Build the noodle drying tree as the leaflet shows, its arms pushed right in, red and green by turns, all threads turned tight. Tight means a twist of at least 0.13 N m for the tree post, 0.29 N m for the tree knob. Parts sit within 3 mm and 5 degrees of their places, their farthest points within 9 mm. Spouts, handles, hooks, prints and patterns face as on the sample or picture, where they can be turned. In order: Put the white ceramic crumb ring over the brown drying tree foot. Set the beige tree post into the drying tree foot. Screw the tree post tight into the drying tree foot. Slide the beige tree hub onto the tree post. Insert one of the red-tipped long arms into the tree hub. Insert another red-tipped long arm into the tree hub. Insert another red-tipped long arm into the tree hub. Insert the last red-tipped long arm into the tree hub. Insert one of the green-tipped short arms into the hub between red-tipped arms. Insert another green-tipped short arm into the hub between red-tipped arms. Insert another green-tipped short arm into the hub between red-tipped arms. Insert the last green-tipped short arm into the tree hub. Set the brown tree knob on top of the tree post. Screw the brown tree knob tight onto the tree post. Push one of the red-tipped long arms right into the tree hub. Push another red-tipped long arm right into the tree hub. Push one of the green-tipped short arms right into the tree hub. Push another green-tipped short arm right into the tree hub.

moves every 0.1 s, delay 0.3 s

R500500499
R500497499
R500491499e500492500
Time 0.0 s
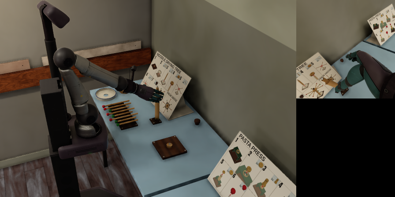C533 R509756668534557575587510453096t515488623i521606624m504606625r487607622l472604602e407671606

R500482499e500483500
R500473499e498475500
R499468499e494474501
R499467500e494474501
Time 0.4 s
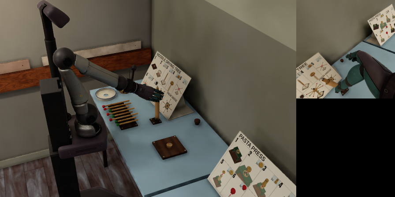C533 R509753668534557575587510453096t515488623i521606624m504606625r487607622l472604602e407669606

R500470500e497474501
R500473500e499474500
R500475499e500474500
R500475499e501474500
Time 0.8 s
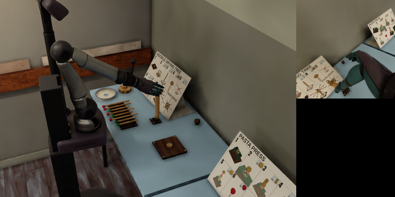C533 R509742668534557575587510453096t515488623i521606624m504606625r487607622l472604602e405660606

R500479499e506473499
R500487499e508478499
hold
hold
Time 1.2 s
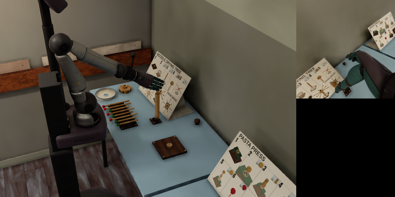C533 R509735668534557575587510453096t515488623i521606624m504606625r487607622l472604602e405654606

hold
hold
hold
B495505500
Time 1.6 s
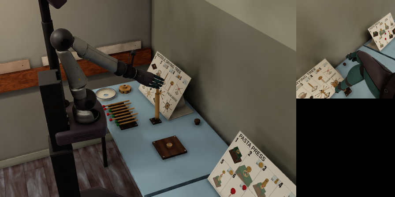C533 R509733668534557575587510453096t515488623i521606624m504606625r487607622l472604602e407648606

B485515500
B473527500
R495498502 B465534500
B463536500
B469530500
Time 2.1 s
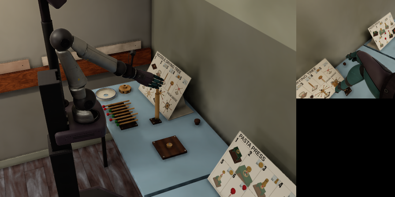C533 R506733670534557575587511453096t515488623i521606624m504606625r487607622l472604602e400648610

B480520500
hold
hold
hold
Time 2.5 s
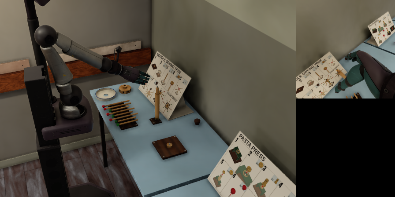C533 R487732679534557575587510453096t515488623i521606624m504606625r487607622l472604602e386648617

hold
hold
hold
hold
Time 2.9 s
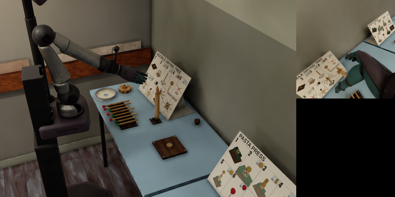C533 R487733680534557575587510452096t515488623i521606624m504606625r487607622l472604602e384648618

hold
hold
Rr500497501
Ri501500500m501500500r500476499l501488505
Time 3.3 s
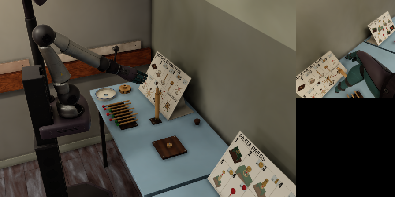C533 R486733680534557575587510453096t515488623i521606624m504606625r487607622l472604602e384648618

Ri502500500m502500500r501442481l505457504
Rr502439455l507437481
Ri502500500r503460449l506449455
Rl502476457
Rr501499487l500498476
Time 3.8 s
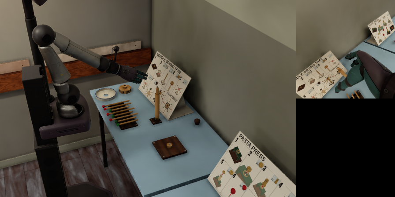C533 R486733680534557575587510453096t515488623i522605624m505606625r487565614l475577609e384648618

Rl501500494
R499502502500499499500t500508501i500489501m500492500r500500496l501500496
R496507510498496497500t500512501i500485501m500488500
R492514520496492494500t500513501i500486500m500488500
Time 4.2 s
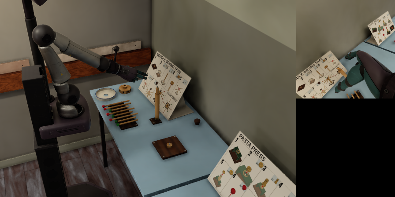C533 R486733680534557575587510453096t515488623i524605624m506606625r490540570l478539563e384648618

R489521531494488490500t500512500i500489500m500488500
R485526539493484488500t500513500i500488500m500488500
R483529543493483487500t500513500i500487500m500488500
R481529543493482487500t500513500i500488500m501488500
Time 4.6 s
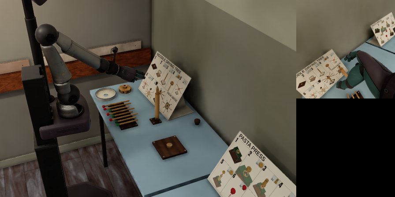C533 R484737686532558575591503459074t515502624i524589625m506593625r490540566l479539560e391647620

R481529541493482487500t500511500i500488500m501488500
R480529539493482487500t500510500i500488500m500488500
R480529537493482487500t500509500i500488500m500488500
R479530536493482487500t500509500i500494500m500488500
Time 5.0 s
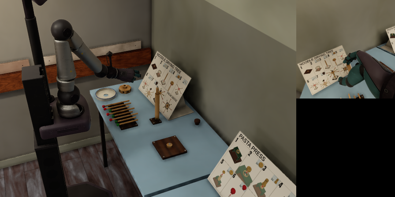C533 R478747701525561575597486479044t515517624i524574625m507578625r490540566l479539560e406647633

R478530534493482486500t500510500i500495500m500495500
R477531533493482486500t500504500m500494500
R476531531493483487500t500504500
R475531530493483487500t500501499i500498499m500498499
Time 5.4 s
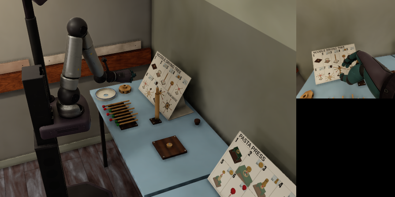C533 R471757713519564574595470501021t515528625i524563626m507564626r490540566l479539560e420652650

R474532528492483487500t501508498i499496499m500496498r500501498l500501498
R473533528492482486500t500501500i500499500m500499500r500501500l500500499e511531546
R472534527492482486500t500505499i499498500m500497500r500500499l500500499
R471534527493482487500t500509497i499496498m499495498r500500497l500500498
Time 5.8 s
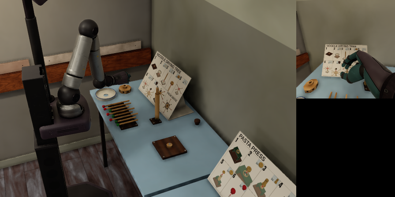C533 R463768724515568572587456524013t515532624i524560625m506561625r490540566l479539560e429661666

R469534526493483487500t499499500i500502500m500501500r500500501l500500501
R468535525493483487500m500503501
R467536525492482487500r500500502
R467536525492482487500
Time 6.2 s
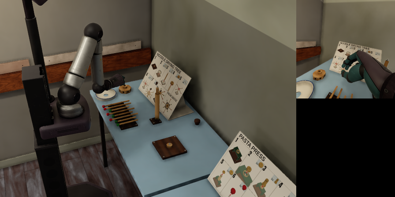C533 R454779733511572569574448543003t516539622i523556624m506557624r490540564l479539558e431669677

R466537525492482487500t500499501
R465537526493483487500
R464538527493483486500
R464538528493483486500e475531528
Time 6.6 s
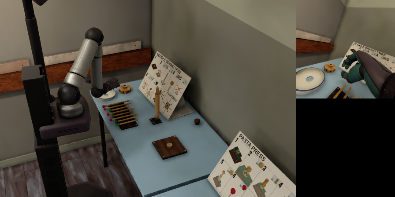C533 R443792742509577564554443561013t515533624i523561625m506561625r490540566l479539560e429681690

R464538528492483487500e473530525
R466537526493484488500e474529522
R476535518495488492500
R486530509497493495500
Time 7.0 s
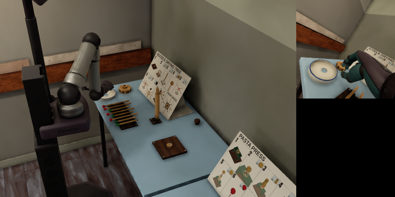C533 R429807753510581558528442577013t514533624i523561625m506561625r490540566l479539560e421694702

R495518503
R498508500
hold
hold
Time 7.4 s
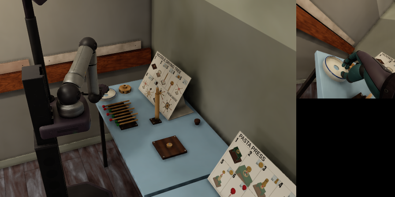C533 R423818757510583555515444582013t514533624i523561625m506561625r490540566l479539560e417703707

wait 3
R499498498
hold
hold
R500499499
R500499499
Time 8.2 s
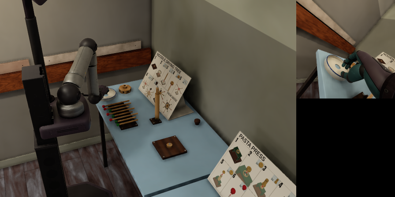C533 R423818757510583555515444582013t514533624i523561625m506561625r490540566l479539560e417703707

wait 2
R500506500
R500514500
R500520500
R500521500
R500519500
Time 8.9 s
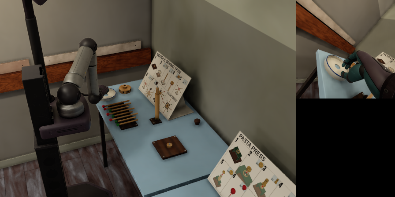C533 R423819757510583555515444582013t514533624i523561625m506561625r490540566l479539560e417705708

R500516499
hold
R499504499
R499501499
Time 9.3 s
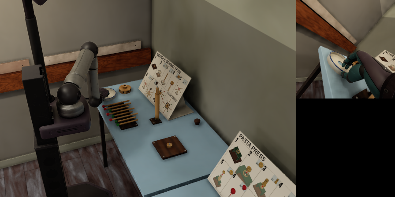C533 R423826758510583555515444582013t514533624i523561625m506561625r490540566l479539560e418712710

hold
Rt501497501
hold
Rt501503500i500496500m500495500
hold
Rt500503500i500496500m500495500
Rt500503500i500496500m500494499
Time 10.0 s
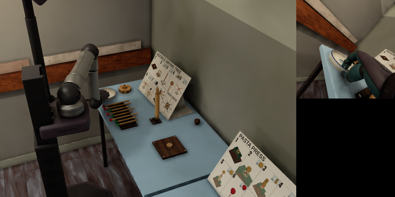C533 R423828758510583555515444582011t515535624i523561625m506561625r490540566l479539560e418713710

Rt500499500i500496500m500499499
Rt500498500i500495500
Rt502514495i499494497m499493496r500500499l500500499
Rt504530487i497487494m499485493r500500497l501500497
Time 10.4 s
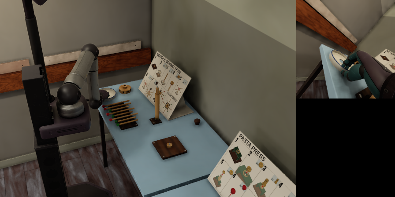C533 R423828758510583555515444582004t515538624i524557625m506556626r490540566l479539560e418713710

Rt506540477i496482490m498480489
Rr500500497
Rt505536478i497480490m496481489r500500497l501500497
hold
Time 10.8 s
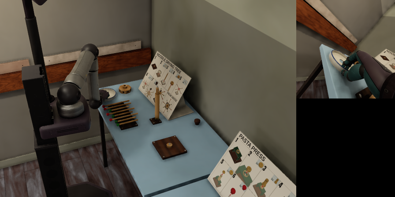C533 R423828758510583555515444582000t515540624i524554625m507554625r490540565l479539559e418713710

Rt505535479i500479489m498483490r500500497
Ri498479490r500500497l500500498
hold
Ri496481491m498481489r499501497l500501498
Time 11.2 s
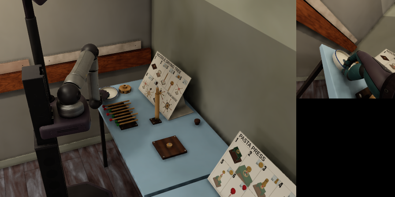C533 R423828758510583555515444582000t516542623i521555625m507552624r491540561l480539555e418713710

hold
hold
R500488499i498479489m499482489r500501499l500501499
R500477498
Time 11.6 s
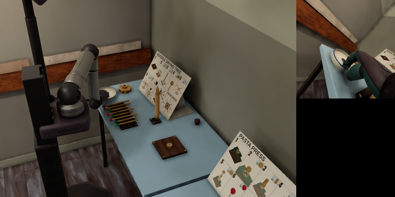C533 R423828758510583555515444582000t516542623i522554625m506553625r491540558l479539553e418713710

R503464496501502500500
R508459490501503500500t503536479i496481490r500501499l500501499e498461487
R519456480501507500500
R530457470500510500500
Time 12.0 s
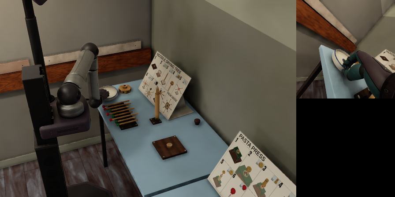C533 R423825758510583555515444582000t516542623i523554625m506553625r490541557l479541552e418710709

R536457464500513500500
R538457462500513500500
R537456463500513500500
R537455463500512500500
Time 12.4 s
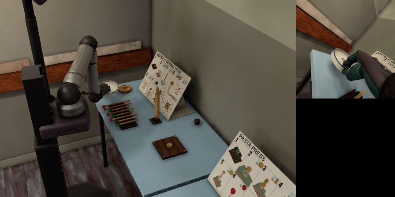C533 R429811752513583554520444580000t515542623i522554625m506553625r490542556l478542551e418696704

R536454464501512499500
R536454463501512499500e498457461
R535454463500512499500
R535454462500512500500
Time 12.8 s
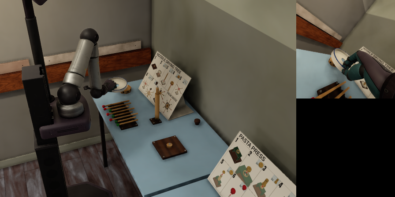C533 R442796740521583551532445577000t515542623i522554625m506553625r490542556l478542551e422682694

R535455462500512500500
R535456461501512500500
R535458459500513500500
R535459457500513500500
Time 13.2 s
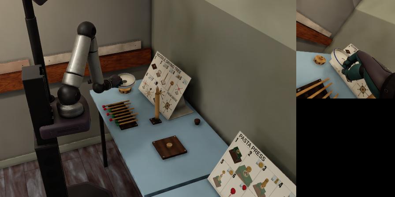C533 R456779726529583547544444571000t515542623i522554625m506553625r490542556l478542551e421663674

R536462455500514499500
R536465454500514499500t503535479r499501500
R536470452500514499500
R536474449500515500500
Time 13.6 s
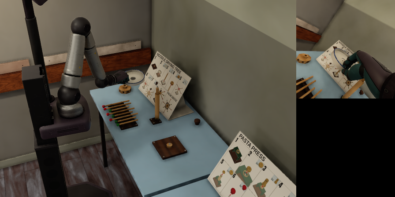C533 R467767714535583543553445564000t515542623i522554625m506553625r490542556l478542551e417655660

R537481446500516500500
R536488444501517500500
R535499443500517499500
R533508443500517499500
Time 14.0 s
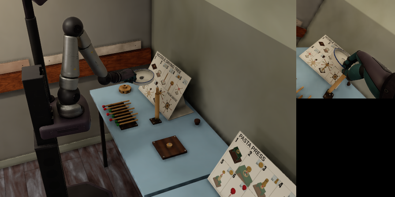C533 R480756698542583537562444555000t515542623i522554625m506553625r490543556l478542551e412649644

R531518444500517499500e530509523
R529526445500516500500e542515531
R525534448500516500500
R523541451500515500500
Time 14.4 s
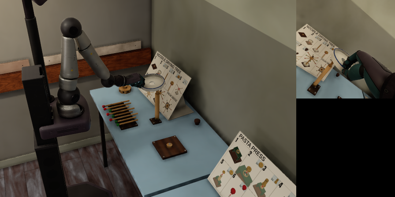C533 R494755676549583527573444540000t515542623i522554625m506553625r490543556l478542551e415649642

R520546455500515499500
R518550458500514499500t502534480
R515553461500513499500
R514555463500513500500
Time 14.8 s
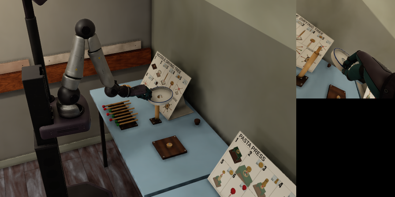C533 R502765660552583519579445527000t515542623i522554625m506553625r490543556l478542551e429655651

R512558466500513500500
R512559469500513500500
R511560471500512499500e547569507
R510558474500511499500
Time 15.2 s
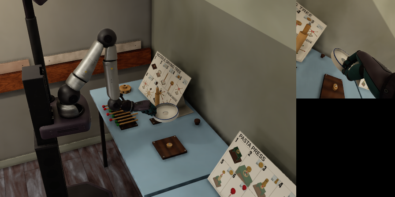C533 R509783647555583510582444514000t514542623i522554625m506553625r490543556l478542551e453673661

R506550482
R503539489500504500500
R500524496500502500500
R499511498
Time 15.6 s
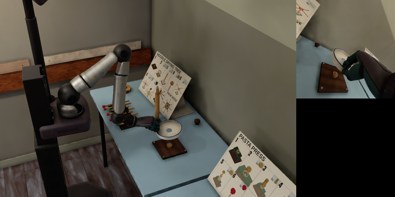C533 R513803636556583502583444503000t514542623i522554625m506553625r490543556l478542551e470696663

hold
hold
hold
R500504502498500504500
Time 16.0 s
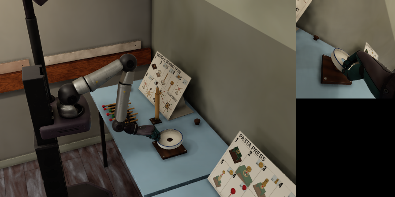C533 R514814634556583500583444499000t514542623i522554625m506553625r490543556l478542551e475707663

R501509503496500508500
R501513504496500509500
R501513503496500507500
R500512501498500504500
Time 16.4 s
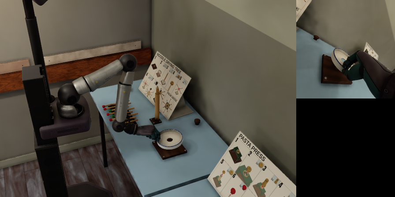C533 R514815634555584500584445499000t514542623i522554625m506553625r490543556l478542551e475707663

R500510500
R499509499
R499509499
R499509499
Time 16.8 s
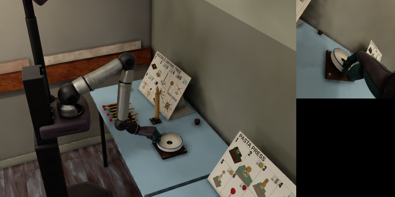C533 R514819635547588496588453502000t514542623i522554625m506553625r490543556l478542551e474706664

R499509499
hold
hold
hold
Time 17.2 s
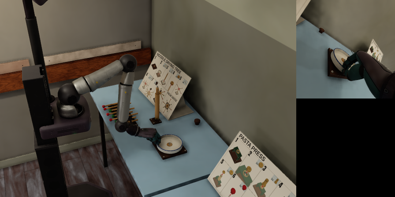C533 R514823635546588496589454502000t514542623i522554625m506553625r490543556l478542551e475710664

hold
R499500499500500500500t500518492i499490496m499490495
Rt500501500i500499500m500499500
Rt500498500i500502500m500502500
Rt500496500i500504500m501504500
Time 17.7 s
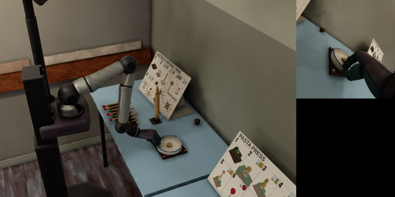C533 R514824635547588496589454502000t514542623i522554625m506553625r490543556l478542551e476711664

R500500500t500490500i500511500m500511499r500499502l500499501
Rt500477500i500518499m500519498r500499504l501497503
Ri501517500m500518500l500499504
Rt501478501i501510500r500499506l500499503
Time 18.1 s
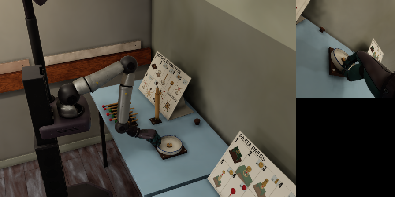C533 R514824635546589496589454502004t515538623i522558625m506556625r490543556l478542551e476711664

Rt501481502m501504501l500499506
Rt500497501r500499505
Rt500504500
R499499499t500506500
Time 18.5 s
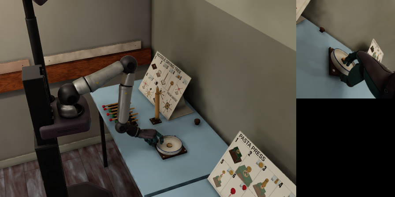C533 R514824635546588496589454502044t515516624i523575625m506575625r490541562l478540555e475711664

R499493499r500500501
R499482500
R500469507500498501500
R501459519499494504500
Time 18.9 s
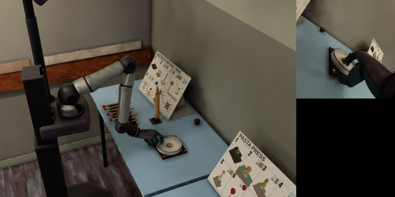C533 R514824635546588496589454502044t515517624i523575625m507576625r490540565l478539559e475711664

R503453531498490507500e464437506
R504451540498487508500
R505451544497486509500
R505453546497486509500
